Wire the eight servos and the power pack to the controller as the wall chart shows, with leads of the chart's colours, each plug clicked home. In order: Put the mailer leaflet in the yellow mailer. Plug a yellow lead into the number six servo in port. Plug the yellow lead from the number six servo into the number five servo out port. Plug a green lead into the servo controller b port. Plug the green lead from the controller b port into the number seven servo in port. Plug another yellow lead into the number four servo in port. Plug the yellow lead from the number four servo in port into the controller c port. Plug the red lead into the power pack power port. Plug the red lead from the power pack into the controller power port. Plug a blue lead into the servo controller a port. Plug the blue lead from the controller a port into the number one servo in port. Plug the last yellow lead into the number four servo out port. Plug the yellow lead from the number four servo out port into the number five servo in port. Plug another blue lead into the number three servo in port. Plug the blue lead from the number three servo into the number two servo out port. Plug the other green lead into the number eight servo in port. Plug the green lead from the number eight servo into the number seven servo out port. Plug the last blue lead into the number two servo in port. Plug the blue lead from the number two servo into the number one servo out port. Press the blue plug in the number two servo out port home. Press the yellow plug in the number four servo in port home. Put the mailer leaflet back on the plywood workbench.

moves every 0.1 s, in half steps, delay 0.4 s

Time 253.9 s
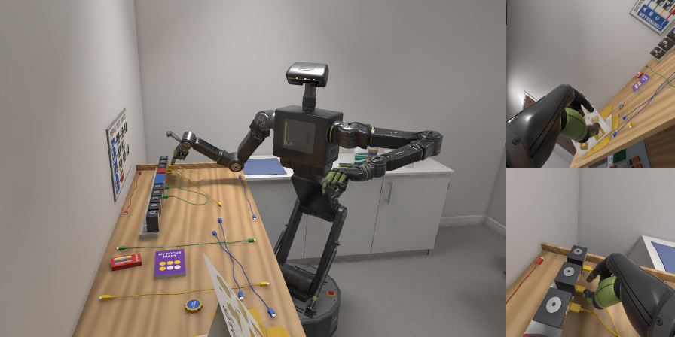C520 R394667729453588496493500600006t513532624i516563626m506544566r490542559l478541554e482664722 L566631538449574456575563519013t515473624i515433625m506457574r490460566l478461559e675597589

R500462458504462505500m500500502 L475516512509498500500
R502462457504462505500m500500502r500499501l500500501 L489506505504500500500
R502462457503462505500r500499501
R502462457503462505500 L500498500500500500500
R502462457502460504500r500500501l501499501e492488515
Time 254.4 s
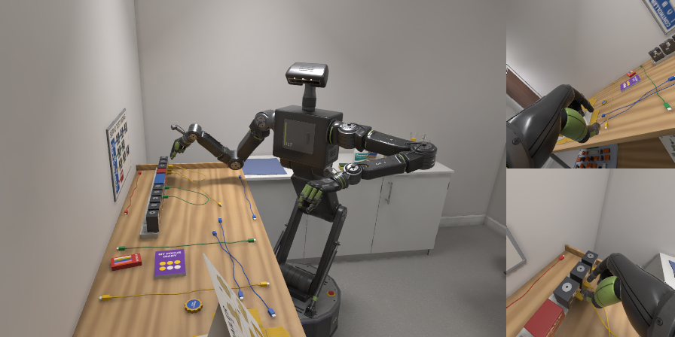C520 R395656717453587485462496593007t515531625i515563626m507544572r490541564l478540558e482662726 L549643542451582470574557537013t515473624i515433625m506457574r490460566l478461559e664603576

R508464455503462503500e492486515
R512464455504462505500e492488510
R520464453506462504500e491490509
R525464453505462502500e488488508
R526462452505462502500e485484507 L503498501
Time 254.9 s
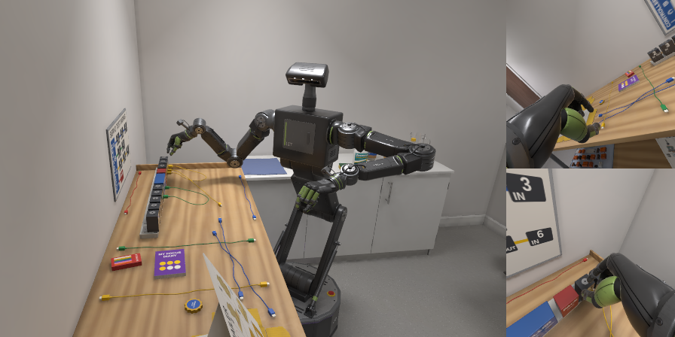C520 R395646705457586471433491573007t515531625i515563626m507543574r490540566l479539560e480659729 L548643542451583471574556537013t515473624i515433625m506457574r490460566l478461559e663603575

R526462452506462504500
R526464452506462504500
R526464452506462504500
R526464452506462504500
R528464452504464505500
